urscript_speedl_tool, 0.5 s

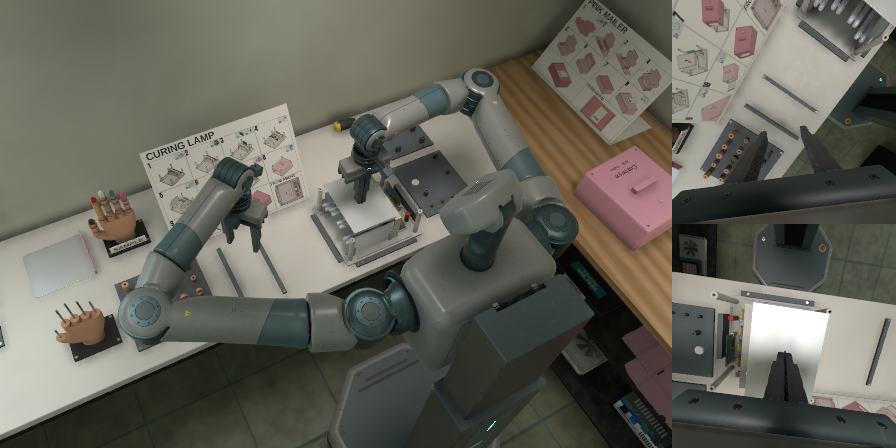R 120 1323 1003, 0 100 0, -89 0 -46, 2. L -180 1278 819, 0 100 0, 94 0 -34, 60. Base. Camera 1464, 3 82 57, 100 -4 0

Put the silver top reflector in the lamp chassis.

speedl(in_tool([-0.002, 0.000, 0.007, 0.00, 0.00, 0.00]), a=5) # right
rq_move(255) # right
speedl(in_tool([0.000, 0.000, 0.000, 0.00, 0.00, 0.00]), a=5) # left
rq_move(136) # left
set_base([0.000, 0.000, 0.000])
